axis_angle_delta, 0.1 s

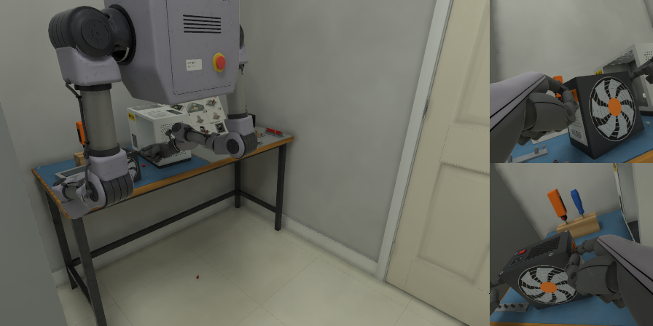R 433 -131 860, 22 82 -53, 96 -27 -2, 0, tips 33 78 95, 27 115 119, 5 40 64, -11 38 58, -27 36 55. L 464 38 818, 43 -72 -54, -67 15 -73, 0, tips 33 -78 95, 26 -101 124, 5 -40 64, -11 -38 59, -27 -36 54. Base. Camera -634 559 1353, 56 -74 -38, -80 -60 1

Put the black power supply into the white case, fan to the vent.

right position: -0.8 1.4 -0.7; rotation: 0.10 -0.24 0.96 5.7; thumb: 0.0 0.0 0.0; index: -0.4 -3.6 0.6; middle: 0.0 0.0 0.0; ring: 0.0 0.0 0.0; little: 0.0 -0.1 0.1
left position: -0.6 -1.2 -0.6; rotation: 0.67 -0.02 -0.74 3.5; thumb: 0.0 0.0 0.0; index: 0.0 0.1 0.0; middle: 0.0 0.0 0.0; ring: 0.0 0.0 0.1; little: 0.0 0.0 0.0
base: 0.0 0.0 0.0
